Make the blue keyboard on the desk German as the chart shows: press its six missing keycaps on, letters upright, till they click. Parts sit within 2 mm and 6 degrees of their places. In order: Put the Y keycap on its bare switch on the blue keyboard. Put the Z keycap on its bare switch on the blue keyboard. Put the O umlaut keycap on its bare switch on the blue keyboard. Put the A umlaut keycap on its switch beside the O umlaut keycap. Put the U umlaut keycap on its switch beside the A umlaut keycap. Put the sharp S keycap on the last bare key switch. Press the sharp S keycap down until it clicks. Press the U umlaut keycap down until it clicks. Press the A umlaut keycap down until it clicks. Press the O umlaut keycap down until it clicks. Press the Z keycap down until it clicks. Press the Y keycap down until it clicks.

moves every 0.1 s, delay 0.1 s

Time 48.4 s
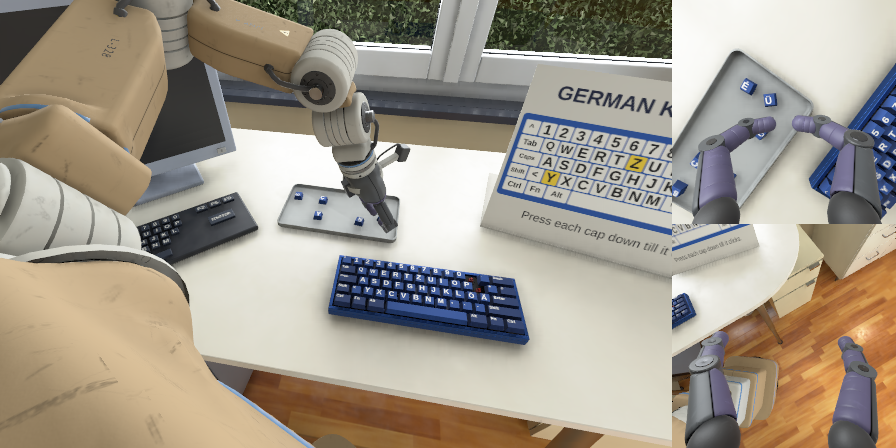C546 R623547210535579551574511433126t500426646i500574647e594511125 L525610360532594513540499408016t500517630i500484631e453522353 E546546

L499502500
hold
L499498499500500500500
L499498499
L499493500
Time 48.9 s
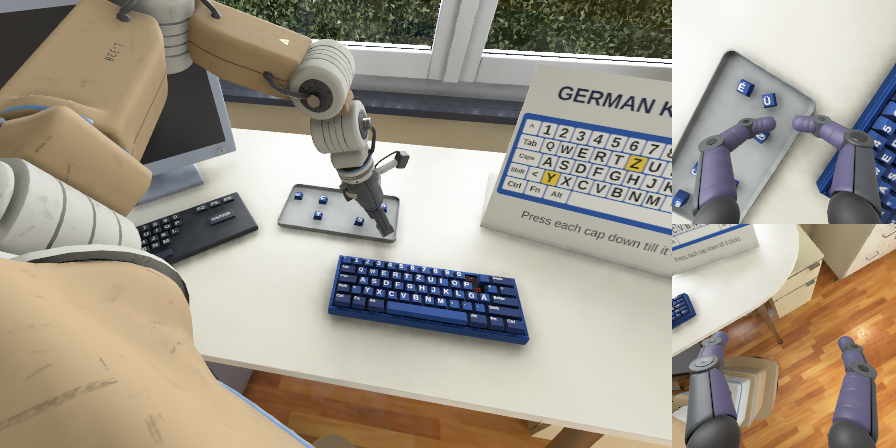C546 R623547210535579551574511433126t500426646i500574647e594511125 L525611360532594513537500407016t500517630i500484631e453522353 E546546

L500485500
L503480506500497500500
L507479513500493500500
L507493515500492500500
L506510512500493500500
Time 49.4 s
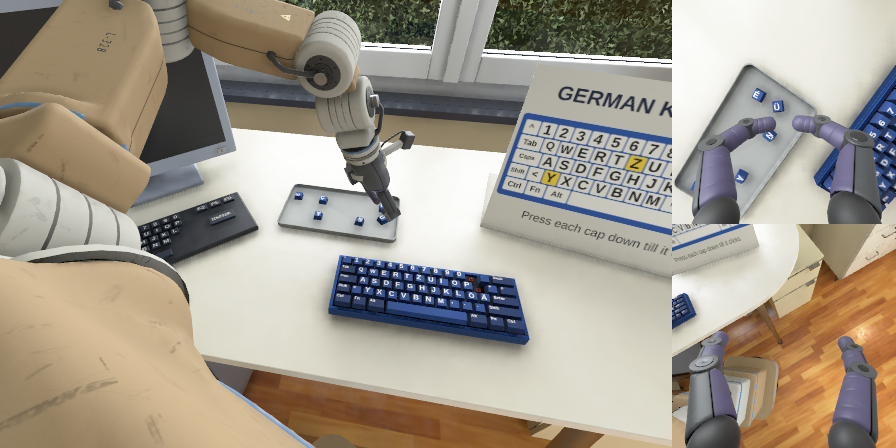C546 R623547210535579551574511433126t500426646i500574647e594511125 L527604365531594515544500410016t500517630i500484631e455519352 E546546

L503518507500494500500
L501516503500496500500
L499509500
hold
hold
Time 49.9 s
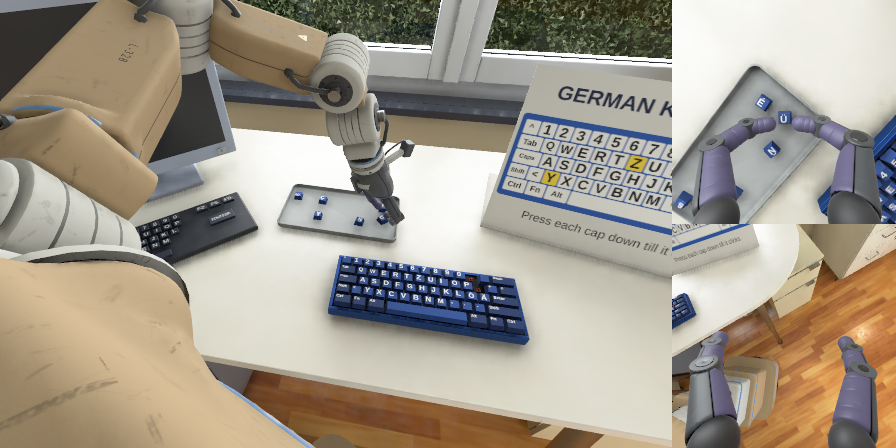C546 R623547210535579551574511433126t500426646i500574647e594511125 L528611367529594517549500413016t500517630i500484631e458522353 E546546

hold
L499499500
hold
L499503500
L499507499500501500500
L499509499
L499507500
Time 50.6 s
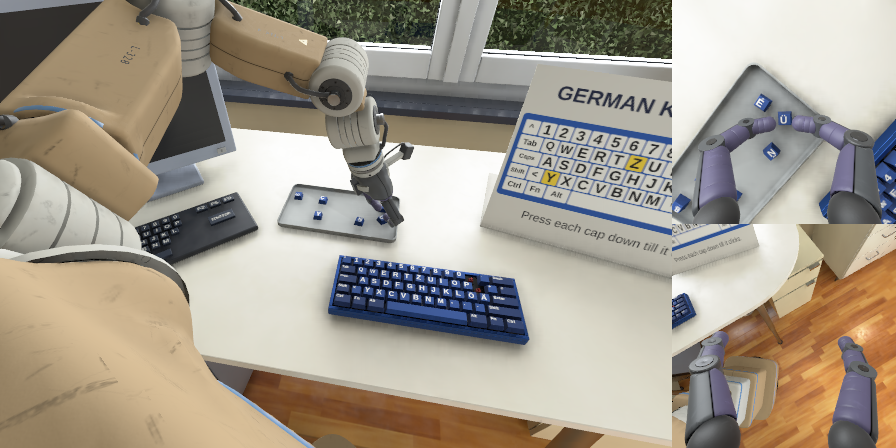C546 R623547210535579551574511433126t500426646i500574647e594511125 L529613367530594516549500413016t500517630i500484631e458523353 E546546

hold
L499500499
hold
hold
Lt500496500i500503500
Lt500494500i500505500
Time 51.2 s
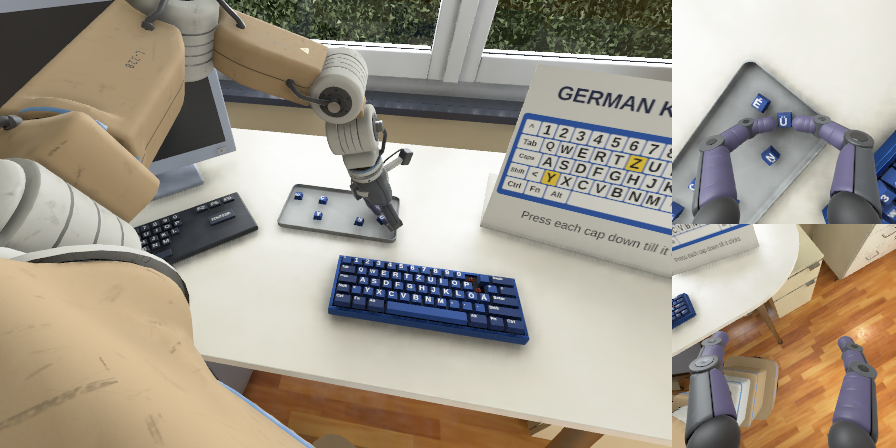C546 R623547210535579551574511433126t500426646i500574647e594511125 L528615367530594516549500413016t500517630i500484631e459524353 E546546

Lt500494500i500505500
Lt500496500i500505500
Lt500500499i500503498
Lt500499497i500505496
hold
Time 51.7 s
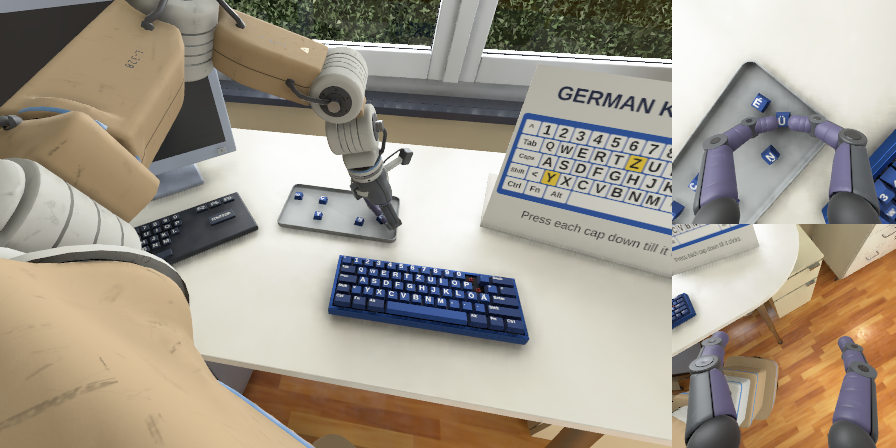C546 R623547210535579551574511433126t500426646i500574647e594511125 L528615367530594516549500413010t500513631i500487631e459524353 E546546

L500492499500499500500t500497498i500505498
L501481498500497500500
L506472491500492500500
L514466481500485501500e523477493
L523472469499480501500e540476489
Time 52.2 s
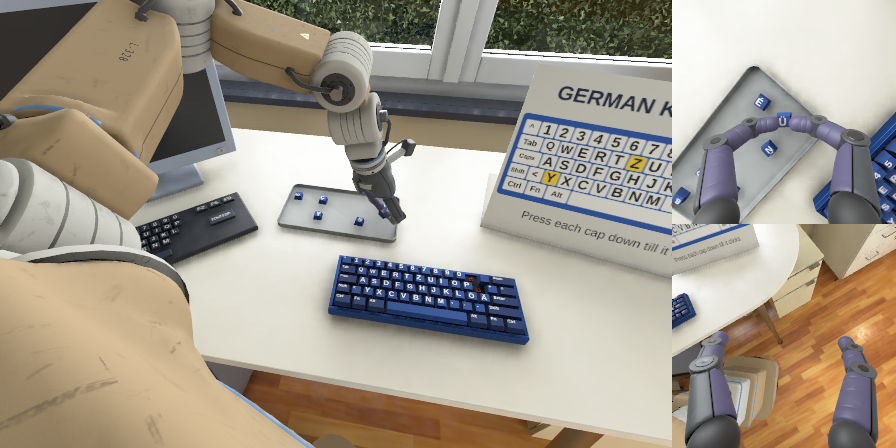C546 R623547210535579551574511433126t500426646i500574647e594511125 L530609365529594518553500415010t500513630i500487631e460521353 E546546

L531484459497477499500
L536493453496476498500
L536498453496477498500
L537499452498476499500
L536500452500475501500e567494455
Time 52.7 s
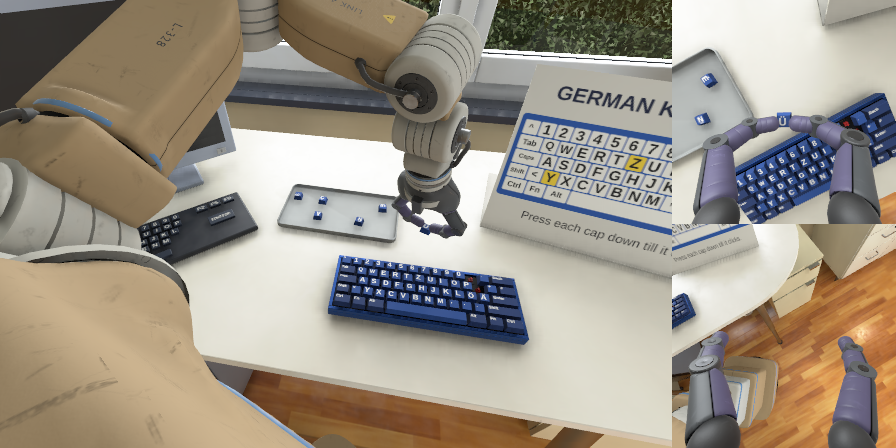C546 R623548210535579551574511433126t500426646i500574647e594511125 L546601344521595524583495444010t500513630i500487631e485513345 E546546

L532503456502477503500e563491445
L527507464504480503500e554498444
L517511477504486501500e535508461
L508514487502492500500
L502510495
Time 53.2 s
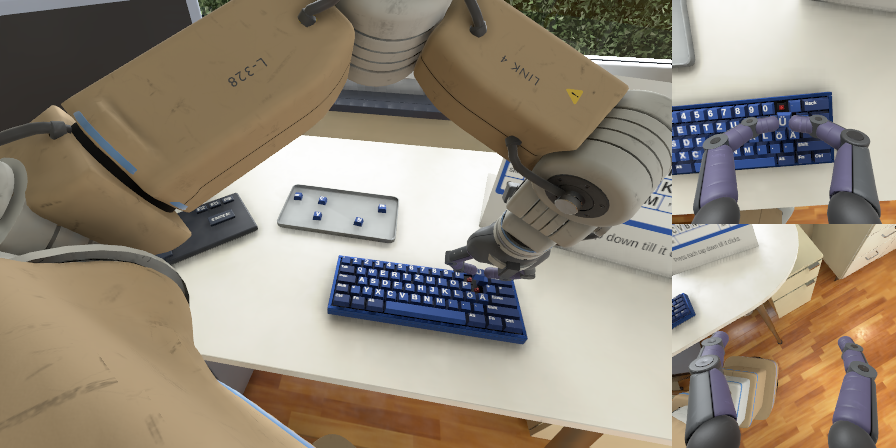C546 R622548210535579551574511433126t500426646i500574647e593511126 L561605324507594534598500480010t500513630i500487631e514514319 E546546

L499504499500499500500
hold
hold
L499502499500500499500
L499505499
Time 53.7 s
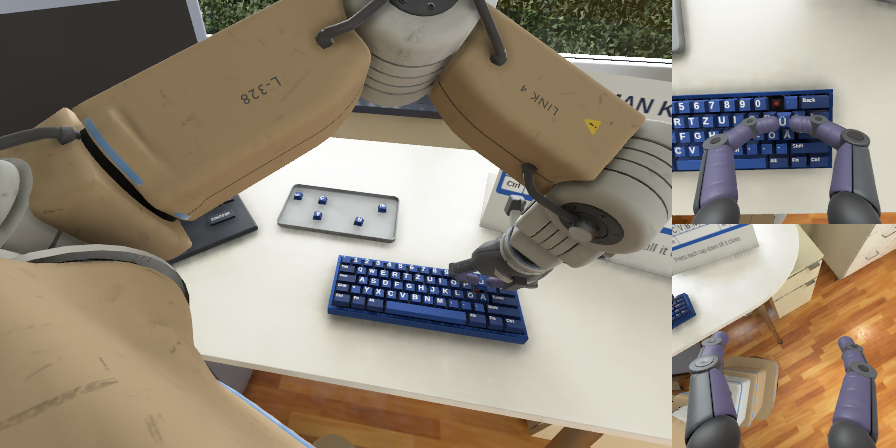C546 R622548210535579551574511433126t500426646i500574647e593511125 L562607323506594534598501482010t500513630i500487631e516515318 E546546

L499505499500499499500
L499503499
L499501500
hold
hold
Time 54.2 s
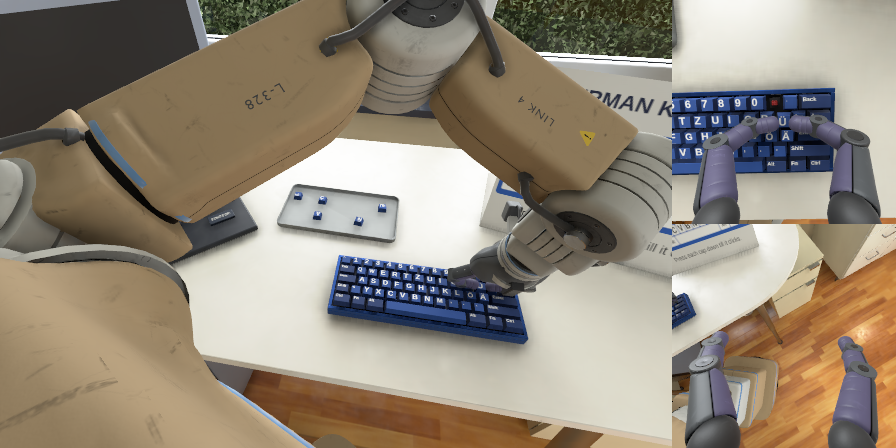C546 R622548210535579551574511433126t500426646i500574647e593511125 L562610323506594534599500483010t500513630i500487631e516517318 E546546

L498498500
L497497501499500500500
L498498501
L498500500
hold
hold
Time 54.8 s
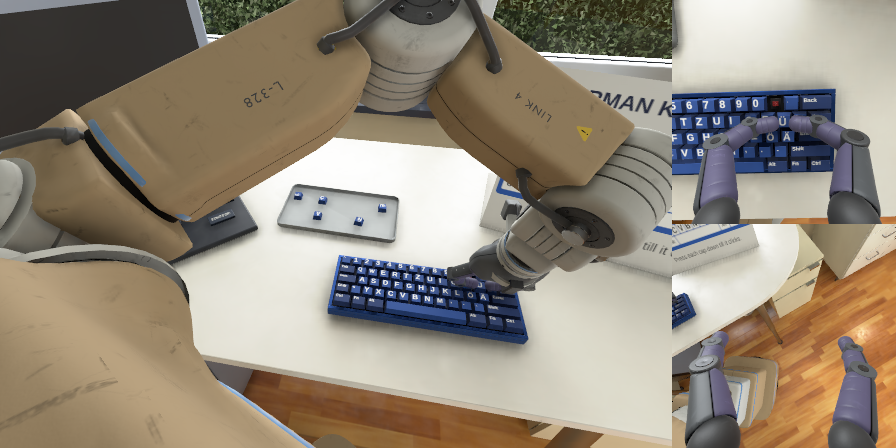C546 R622548210535579551574511433126t500426646i500574647e593511125 L562610323506594533599500483010t500513630i500487631e516517319 E546546

L499499500
hold
Lt500498499
Lt500499500i500501499
Lt500501500i500499500
Lt500503500i500496500
hold
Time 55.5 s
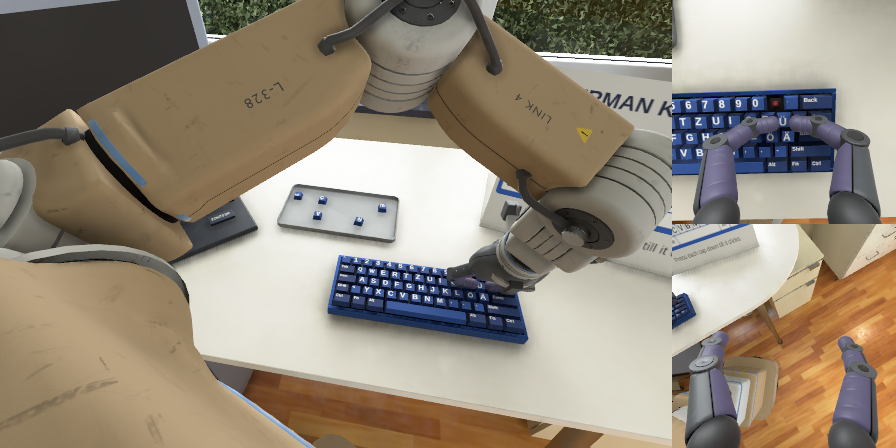C546 R622548210535579551574511433126t500426646i500574647e593511125 L562610323506594533599500483010t500514630i500487631e516517319 E546546

hold
L498498501
L496490505
L492482511
L484481523499500499500
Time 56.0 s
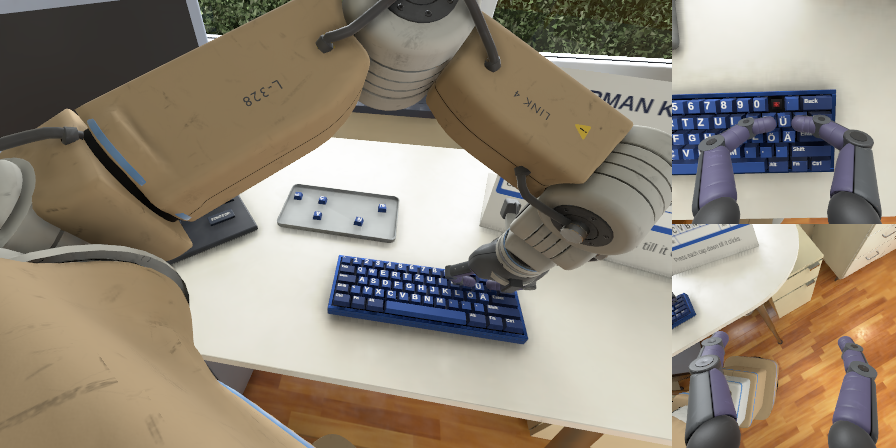C546 R622548210535579551574511433126t500426646i500574647e593511125 L561607325506594533599499483016t500516630i500484631e513514321 E546546

L477483537498501497500
L471488548497501495500
L467493553497501494500
L464497554497501494500
L462498552498501495500e447501529
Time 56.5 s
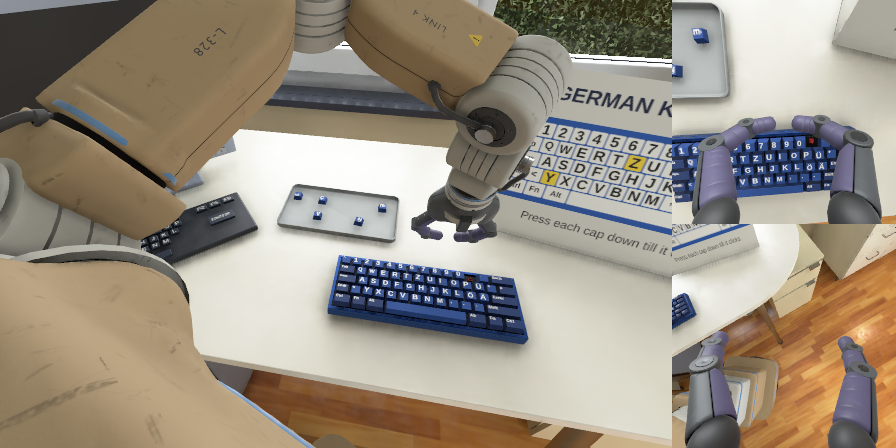C546 R623548210535579551574511433126t500426646i500574647e594511125 L548601347514595529598491481016t500516630i500484631e489510341 E546546

L458499548e447507525
L453499544501500500500e449511520
L448499539503499502500
L446498533503498504500
L442499527503498506500
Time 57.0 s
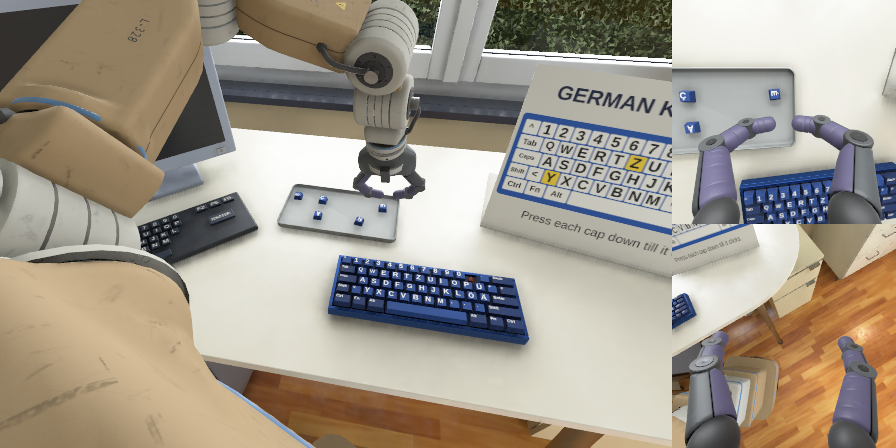C546 R623547210535579551574511433126t500426646i500574647e594512125 L524601371515594530598490481016t500516630i500484631e462514350 E546546

L441500522503499507500
L439503520502499506500
L441507517502499504500
L449513514
L462517510501499502500
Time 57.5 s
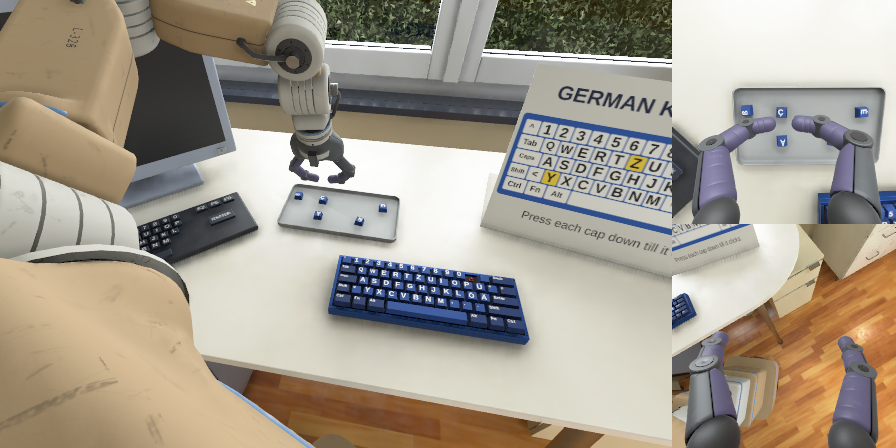C546 R623547210535579551574511433126t500426646i500574647e594512125 L493603383507594533599499483016t500516630i500484631e437520350 E546546

L478517506e486519500
L489516503
L496509500
hold
hold
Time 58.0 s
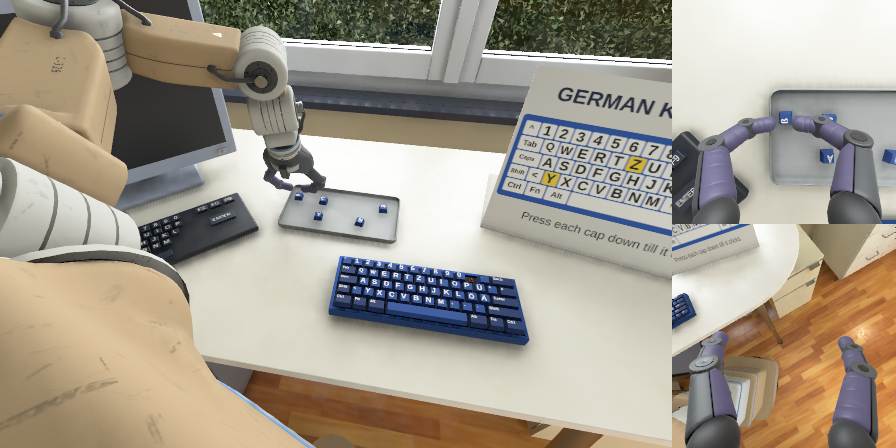C546 R623548210535579551574511433126t500426646i500574647e594512125 L484612386505594534599501484016t500516630i500484631e433527350 E546546

hold
hold
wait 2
L501498499
hold
hold
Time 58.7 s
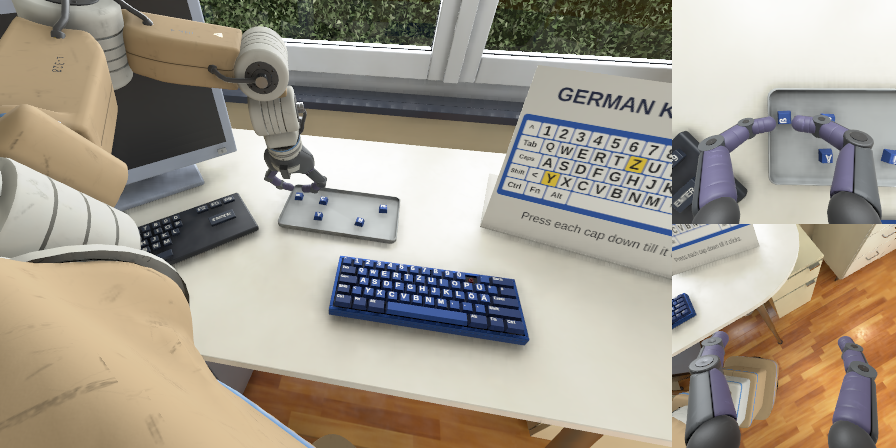C546 R623548210535579551574511433126t500426646i500574647e594512125 L485612386505594534599501484016t500516630i500484631e433526350 E546546

L499499499
hold
L499502499500499499500
L499506500500498499500
L498508500500498500500e500508501
L499506500e500508501
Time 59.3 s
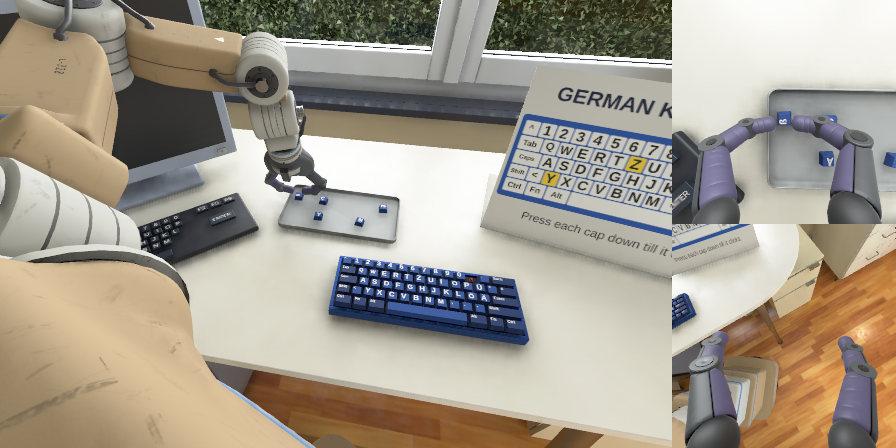C546 R623548210535579551574511433126t500426646i500574647e594512125 L485614386505594534599500486016t500516630i500484631e433527350 E546546

L499503499
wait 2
Li500501500
Lt500494500i500505500
hold
Li500505500
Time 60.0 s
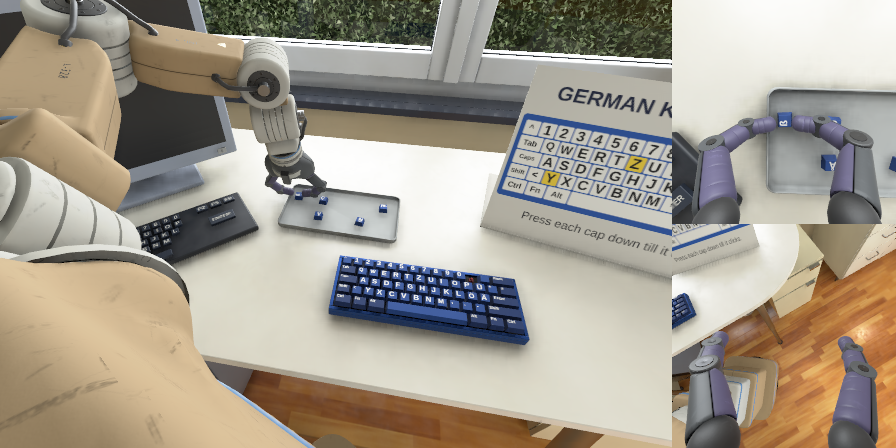C546 R623548210535579551574511433126t500426646i500574647e594512125 L485615386505594534599500486011t500514630i500486630e434529350 E546546

Lt500501500i500501500
Lt500499498i500504498
L499500500i500505497
L500498500t500497498
L501489498500502500500
L504479496499505500500i500504498
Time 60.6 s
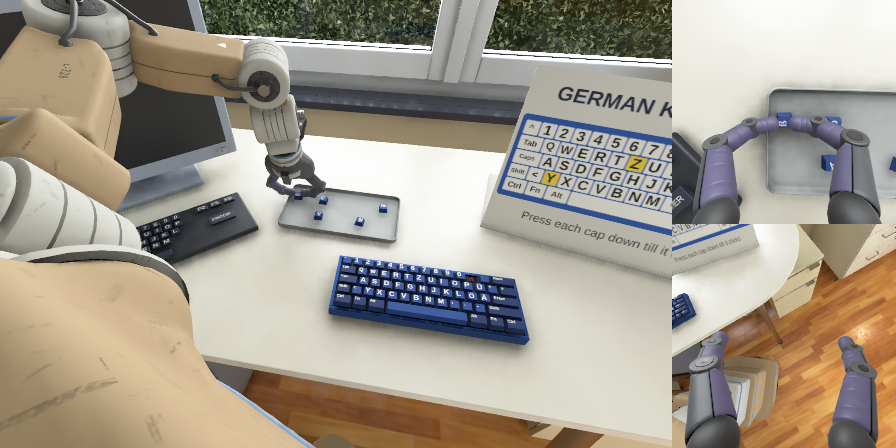C546 R623548210535579551574511433126t500426646i500574647e594512125 L485615386505594534599500486010t500513630i500487630e434529350 E546546

L513472489498511501500
L524471481497518502500
L536477473497524503500
L543485468497526502500
L546492465499526502500
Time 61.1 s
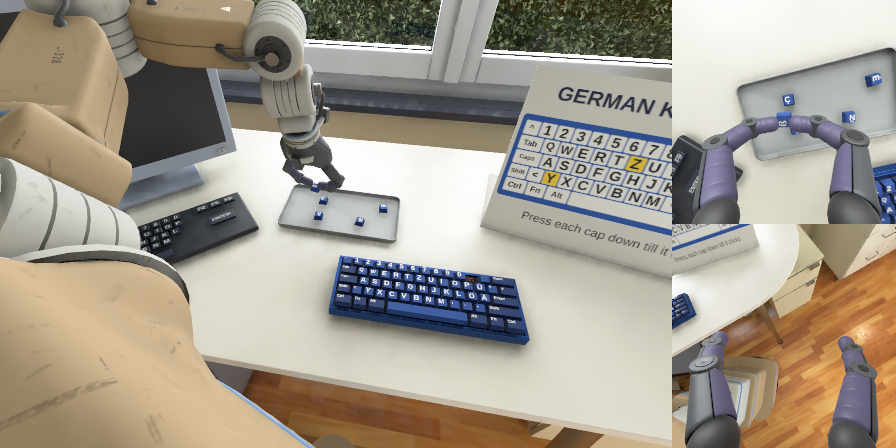C546 R623548210535579551574511433126t500426646i500574647e594512125 L497602376511595528590502457009t500513630i500487630e437523351 E546546

L547496463500527502500e537489504
L546499464500527501500e538488501
L547499464501528501500
L546499465501527500500
L546499465499527500500
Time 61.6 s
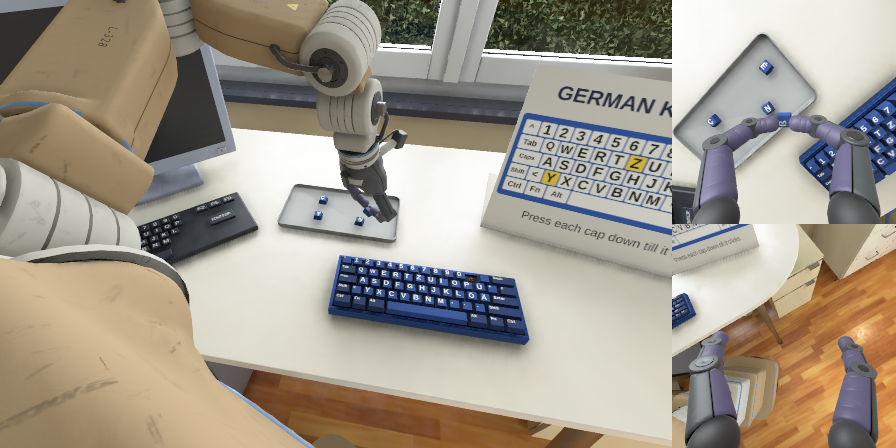C546 R623547210535579551574511433126t500426646i500574647e594511125 L526601355521596520553506415009t500513630i500487630e462517351 E546546

L546498465497527499500
L547498465497528498500
L545500466497528497500
L545502466496528496500
L538505472497523495500
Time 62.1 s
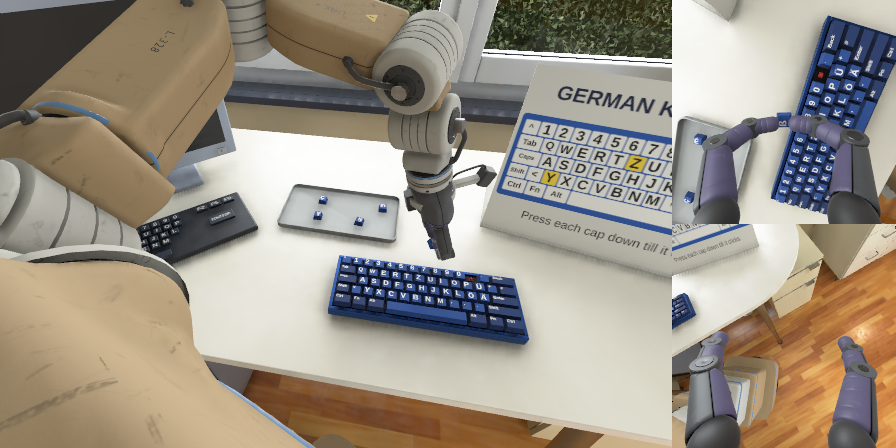C546 R623548210535579551574511433126t500426646i500574647e594511125 L551602335529596501504500400009t500513630i500487630e481518348 E546546

L530508477498519495500e521505493
L519510485499513496500e515506495
L510510492500507498500e510510498
L504506497e506508499
Le501502500
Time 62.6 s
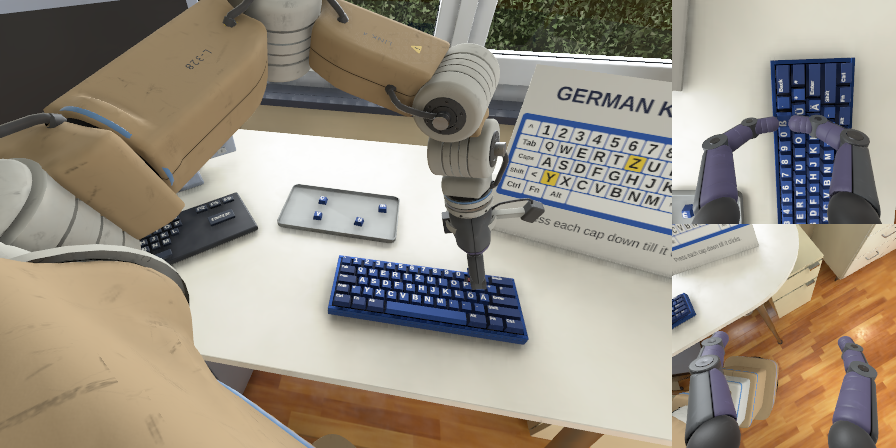C546 R623548210535579551574511433126t500426646i500574647e594512125 L561607327532594493482499402009t500513630i500487630e488521345 E546546

L498499500500500499500
hold
hold
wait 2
L498499501
L497499501
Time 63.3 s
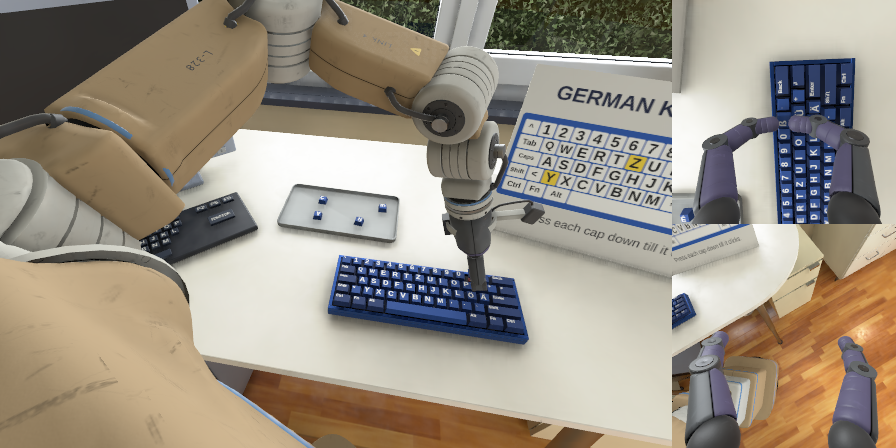C546 R623547210535579551574511433126t500426646i500574647e594511125 L561607328533594493482499402009t500513630i500487630e488521345 E546546

hold
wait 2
L499500500
L500501499501499499500
L500503499
L499504499
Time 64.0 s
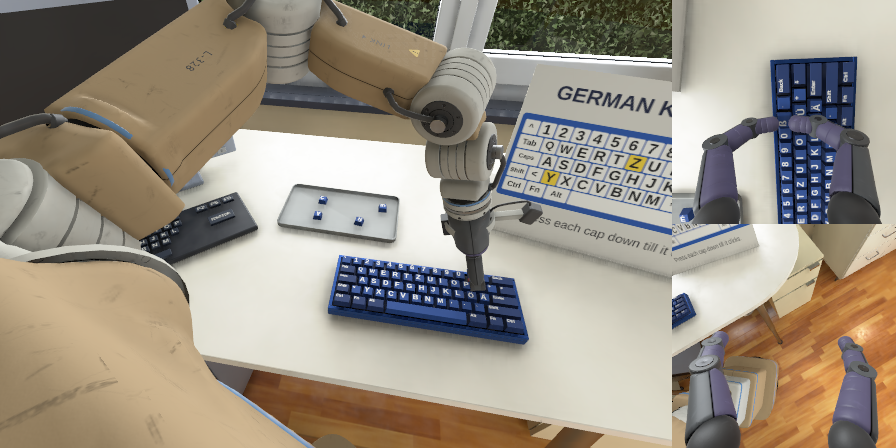C546 R623547210535579551574511433126t500426646i500574647e594511125 L561607328534594494483500401009t500513630i500487630e488522345 E546546

L498504500
L498503500
hold
hold
hold
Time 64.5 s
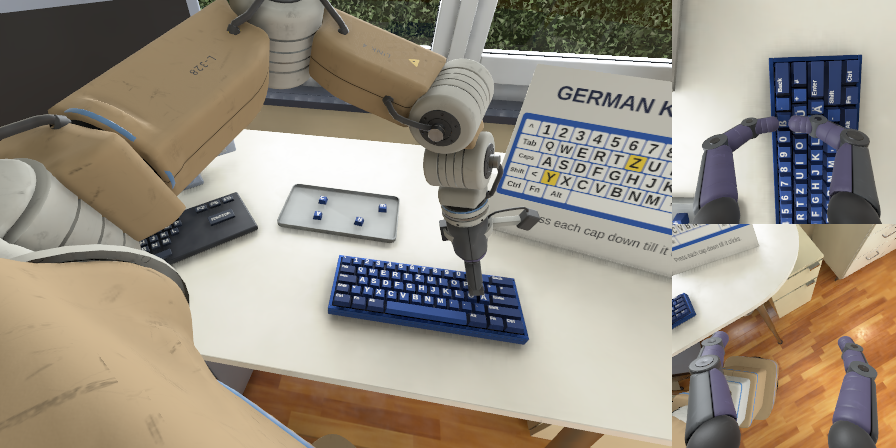C546 R623547210535579551574511433126t500426646i500574647e594511125 L561610327534594494483500401009t500513630i500487630e488523346 E546546

Lt500499500i500502499
Lt500499500i500501500
Lt500502500i500498500
Lt500503500i500497500
hold
hold
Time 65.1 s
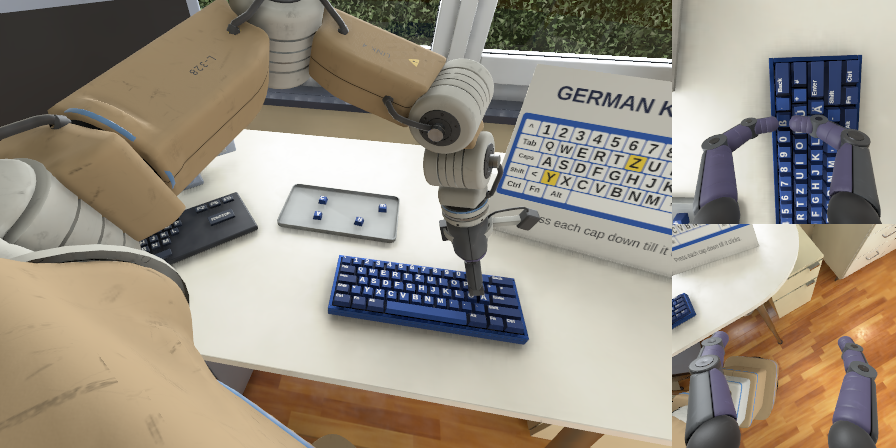C546 R623547210535579551574511433126t500426646i500574647e594511125 L561610327534594494483500401012t500515630i500486631e488523346 E546546

L499499500
hold
L499497500499499501500
L498492500497496501500
L499490500494490502500
L499493500490483504500
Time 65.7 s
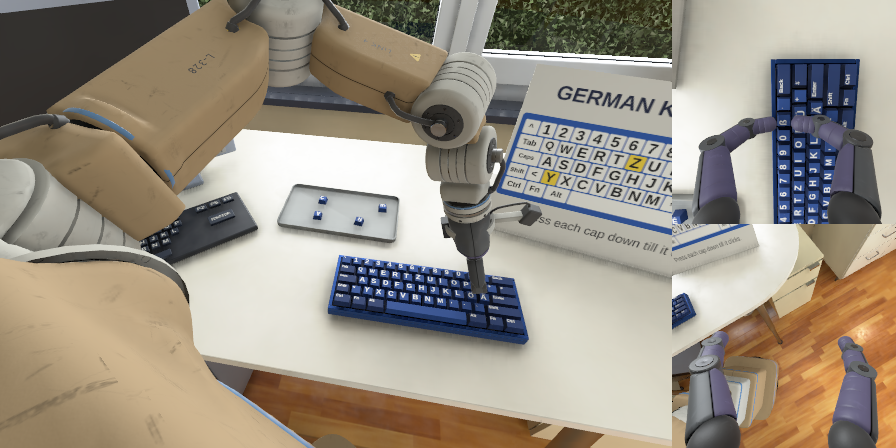C546 R623547210535579551574511433126t500426646i500574647e594511125 L561607328533594492491495401015t500516630i500484631e488522346 E546546

L499495500487479505500
L498494501485476507500
L498494501484473508500
L499494501485473509500
L499494501487475509500
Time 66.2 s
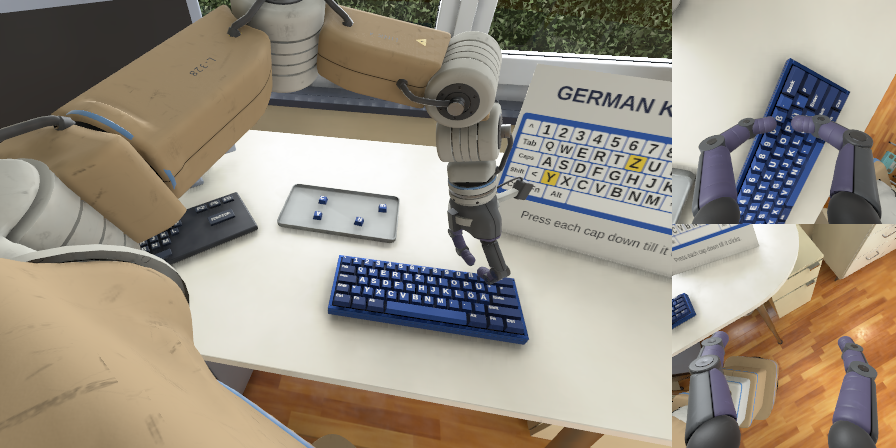C546 R623547210535579551574511433126t500426646i500574647e594511125 L561605328526595480537472411015t500516630i500484631e490525345 E546546

L499495501489479508500
L498495501492484506500
L495495502495490504500
L495495502497495502500
hold
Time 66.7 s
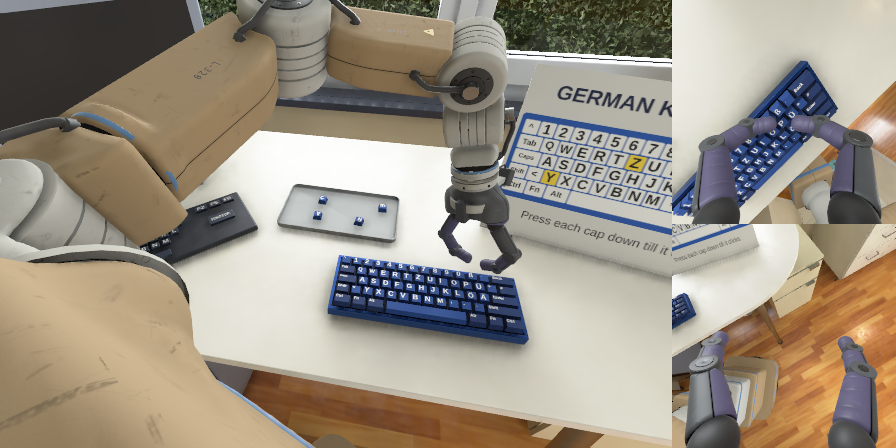C546 R623547210535579551574511433126t500426646i500574647e594511125 L560603328522594474561466429015t500516630i500484631e490525345 E546546

hold
hold
Lt500497502i500500502
L498499500t500483507i500500511
Lt500466508i500505520
Lt500454501i500507520
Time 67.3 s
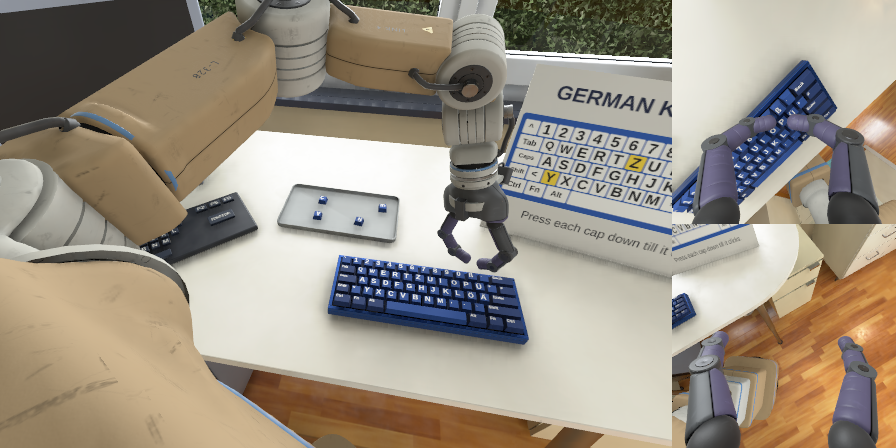C546 R623547210535579551574511433126t500426646i500574647e594511125 L560603328522594474561466429007t500507636i500483638e490525345 E546546

Lt500459492i500508513
Li500511504
Lt500480487i500517500
Lt500489492i500513499
Lt500496495i500525491
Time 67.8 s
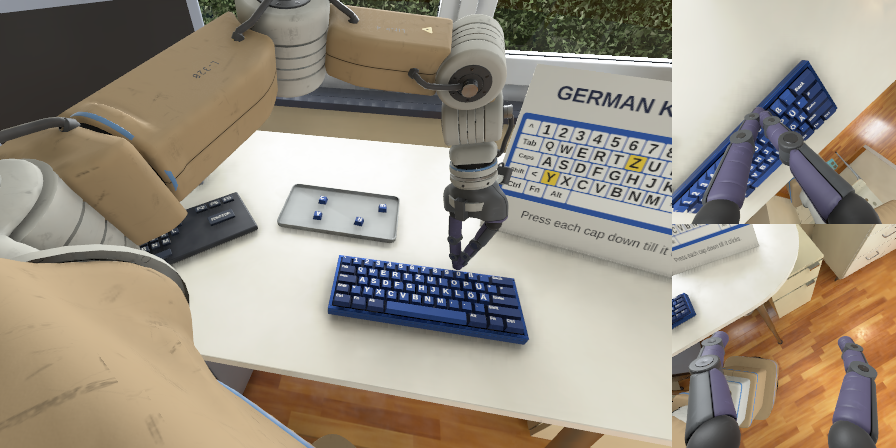C546 R623547210535579551574511433126t500426646i500574647e594511125 L560603328522594474561466429000t500478644i500468658e490525345 E546546

Lt500509499i500526475
Lt500519501i500519458
Lt500519501i500513457
Lt500515503i500512465
Lt500508501
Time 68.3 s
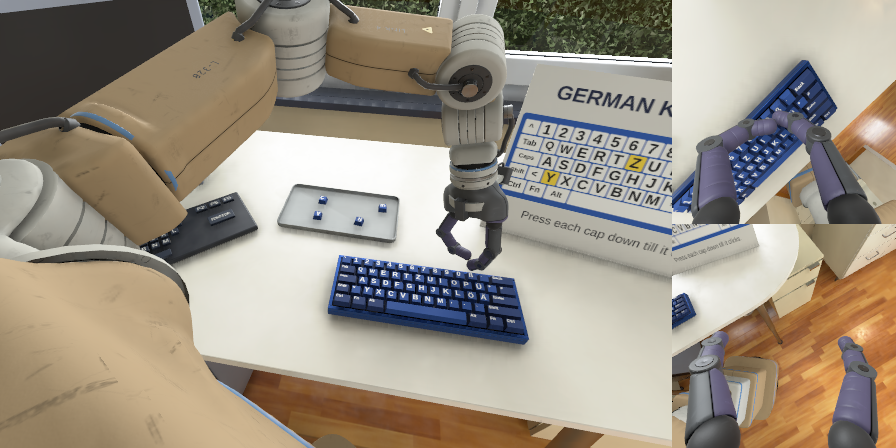C546 R623547210535579551574511433126t500426646i500574647e594511125 L560603328522594474561466429000t500498644i500488614e490525345 E546546

Li500499495
Lt500502501i500500498
L499502500
L498507499i500501499
L498510499
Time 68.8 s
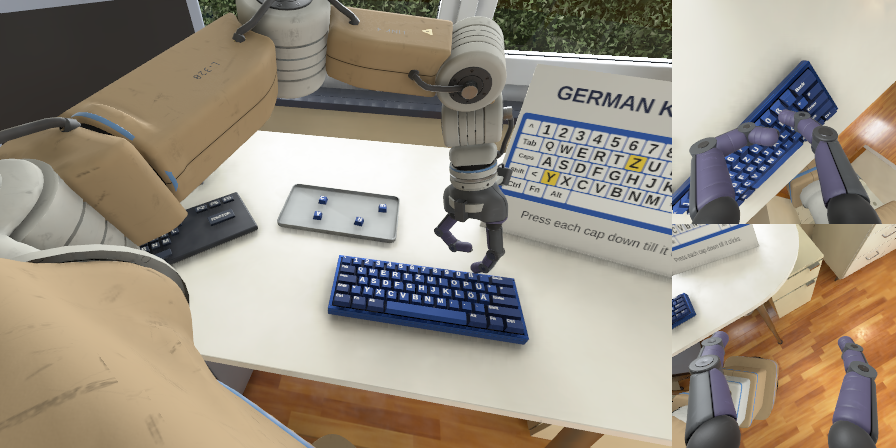C546 R623547210535579551574511433126t500426646i500574647e594511125 L560604328522594474561466429000t500502645i500487609e490526345 E546546

L498510499t500499501
L498510499
L497511499t500498501i500501499
L496512500
L495512501
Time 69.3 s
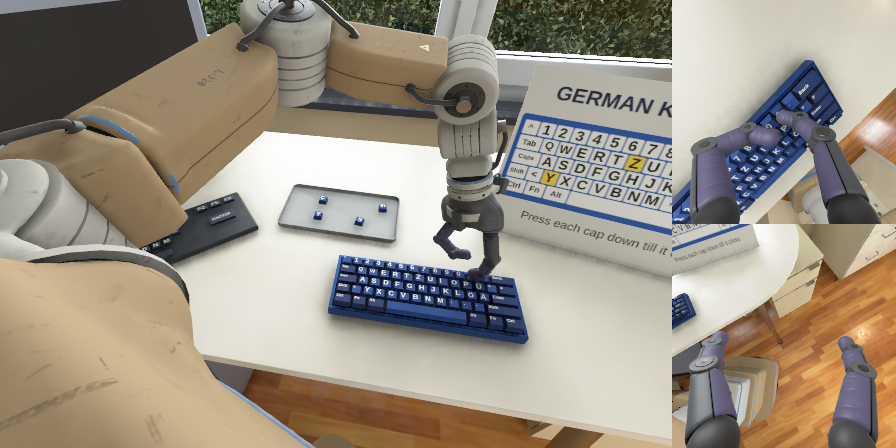C546 R623548210535579551574511433126t500426646i500574647e594511126 L561607328524594474561465429000t500499644i500488608e491528346 E546546

L496508501
L497500502
L498493499501500501500t500500502
L500488495t500500501
L501488490
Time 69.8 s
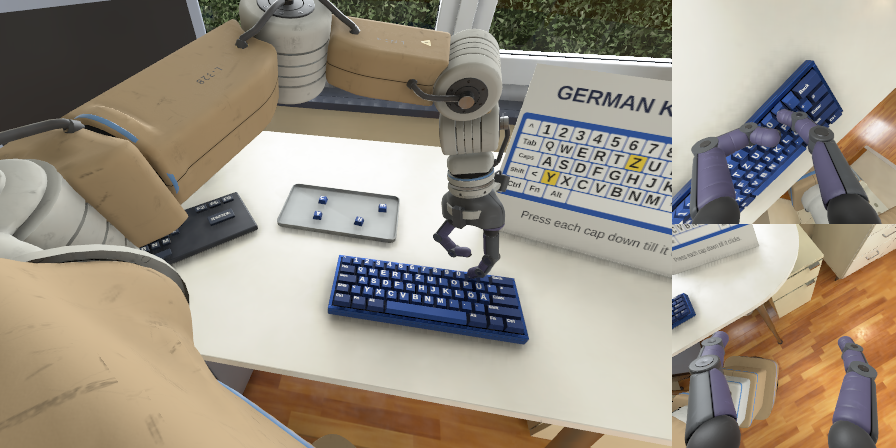C546 R623547210535579551574511433126t500426646i500574647e593511125 L560605328523594474561466429000t500500646i500489608e490527345 E546546

L502494486
L502499488t500500499
hold
L499500499
hold
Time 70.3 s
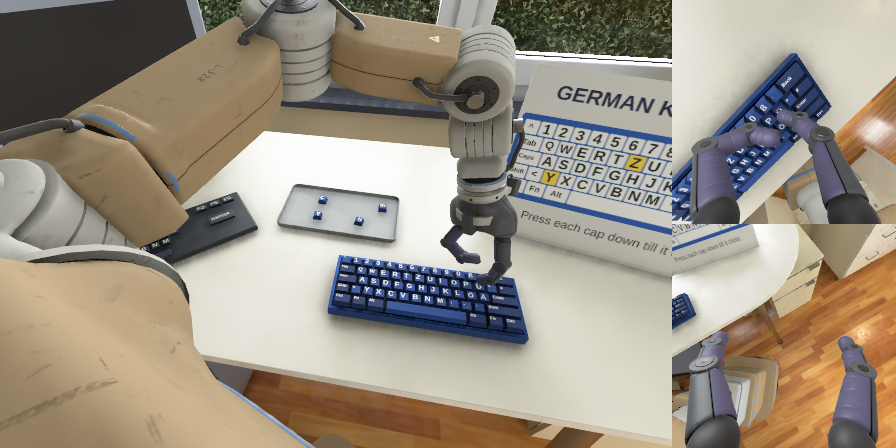C546 R623547210535579551574511433126t500426646i500574647e593511125 L561604323522594474561466428000t500500646i500489608e492526344 E546546

hold
L499501500
L499504500499500500500
L498508500
L497510499
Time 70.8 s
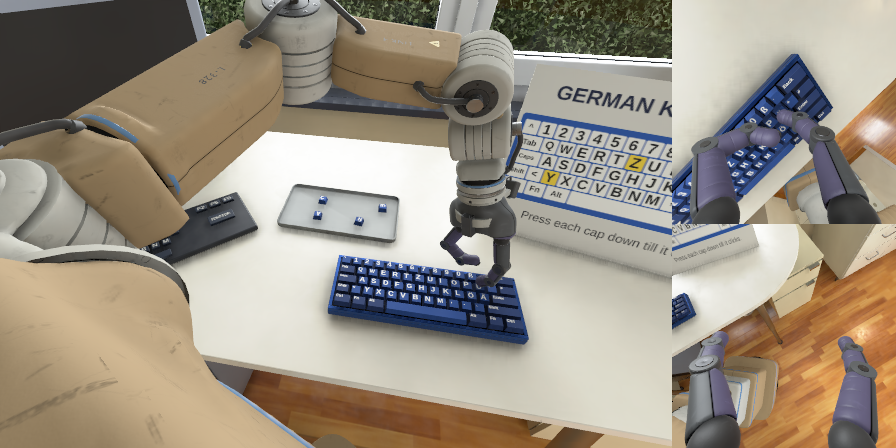C546 R623547210535579551574511433126t500426646i500574647e593511125 L562605323522594474561465429000t500500646i500489608e492527344 E546546

L497510499
L496513500
L496513500
L496510501t500500502
L496503501
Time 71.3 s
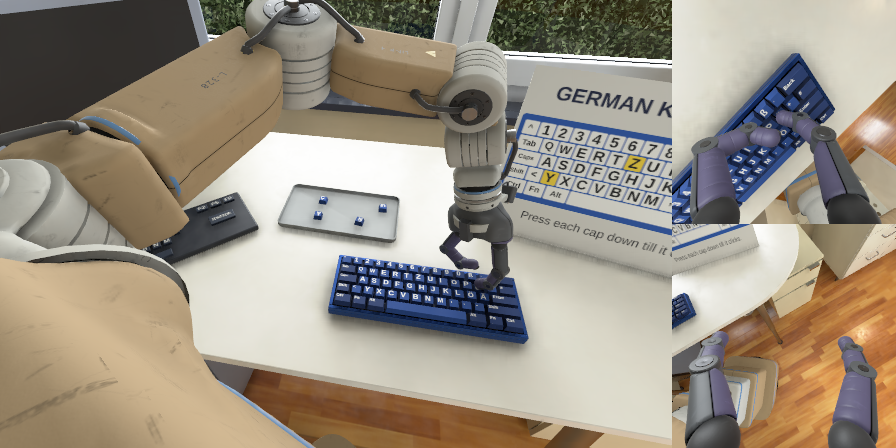C546 R623548211535579551574511433126t500426646i500574647e594511126 L562607323524593473560464429000t500499644i500489608e492529345 E546546

L497496501
L498490497t500500502
L499486492t500500502
L499491488t500501501
L500498487
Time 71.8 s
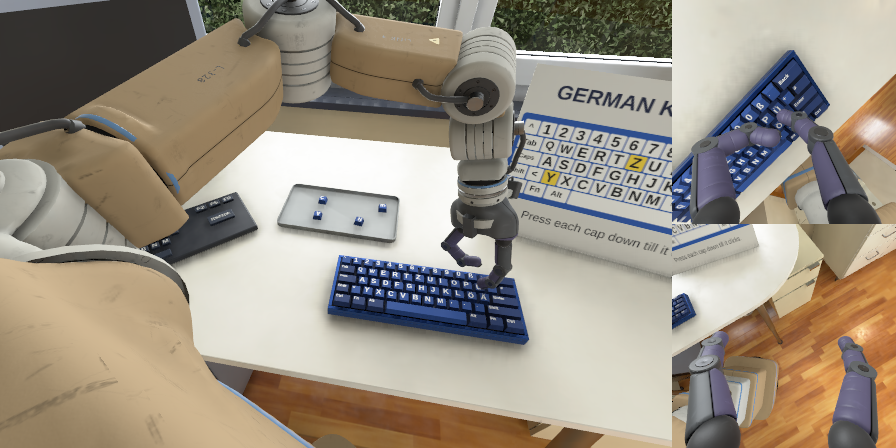C546 R623547210535579551574511433126t500426646i500574647e593511125 L561603321522594474561465429000t500500647i500489608e492527344 E546546

L500501491t500500499
hold
hold
hold
L498501500
L498504500
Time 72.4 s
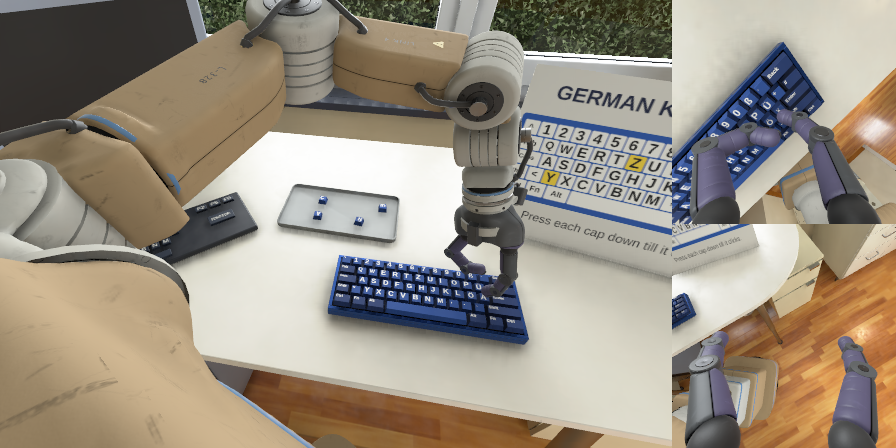C546 R623547210535579551574511433126t500426646i500574647e593511125 L562604318522594474561465429000t500500646i500489608e493527344 E546546

L498507500
L498509500501500500500
L497510500
L496512499
L496512500
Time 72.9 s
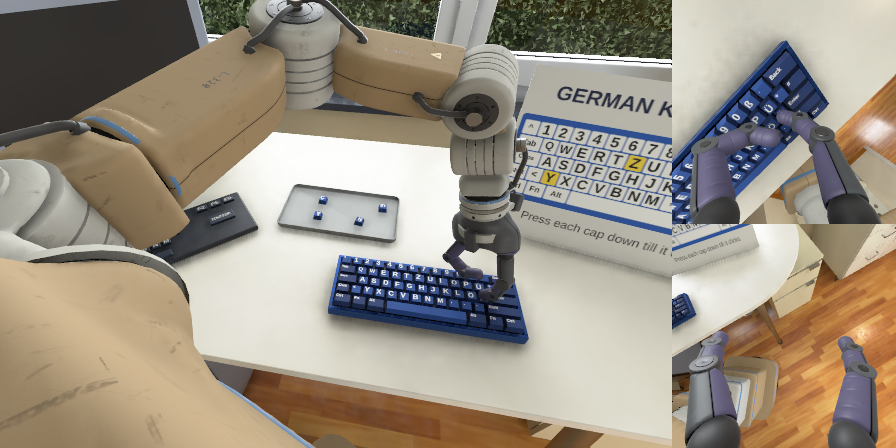C546 R623548210535579551574511433126t500426646i500574647e594511125 L562607318523594474561465428000t500499645i500489608e493529345 E546546

L496510500
L497503501500500502500
L497496501
L495490501
L492486500
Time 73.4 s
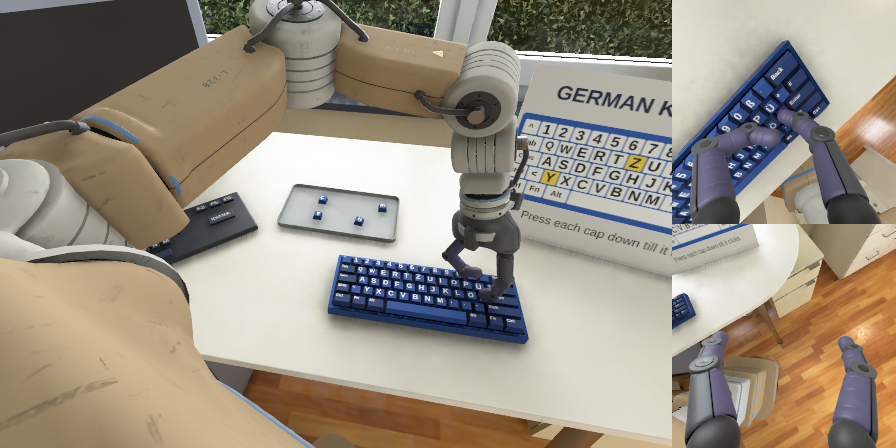C546 R623548210535579551574511433126t500426646i500574647e593511125 L561606318522594474561466428000t500501646i500489608e493528344 E546546

L488491501
L487498502
L491500501
hold
hold
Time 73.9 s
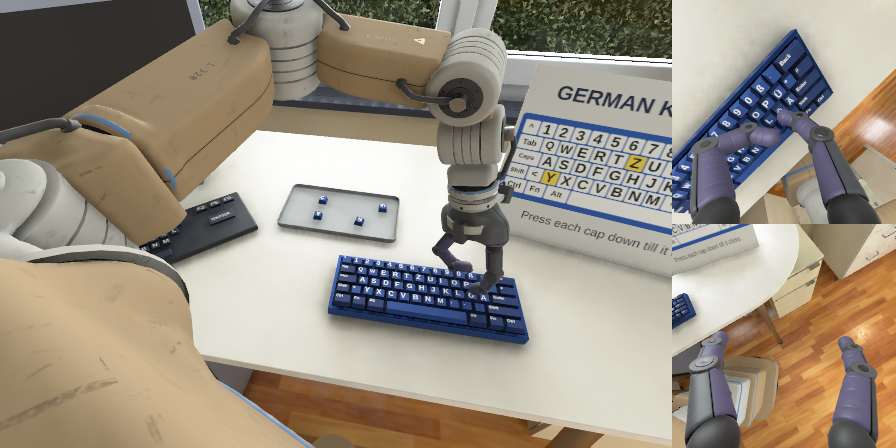C546 R623547210535579551574511433126t500426646i500574647e594511125 L557604319522594474561466428000t500500646i500489608e489527346 E546546

L499499500
hold
L499502500
L499505500
L498508500
L498509500
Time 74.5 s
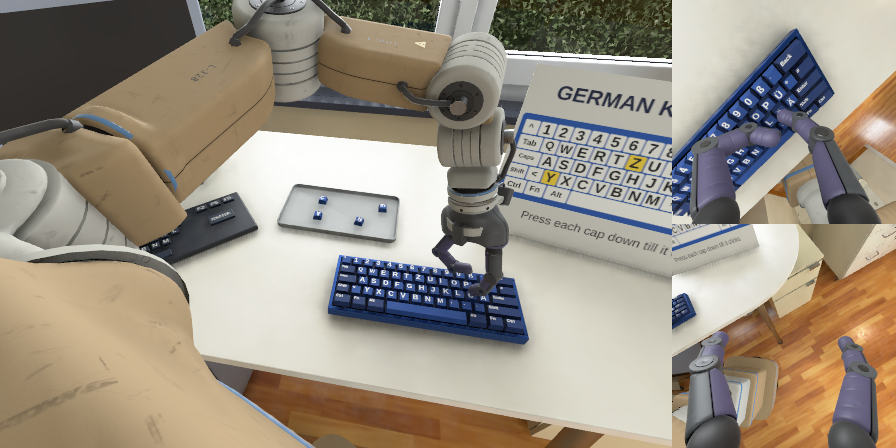C546 R623547210535579551574511433126t500426646i500574647e594511125 L557605319522594474561466428000t500500646i500489608e489528346 E546546

L497510500
L496513500500499500500
hold
hold
L497504501
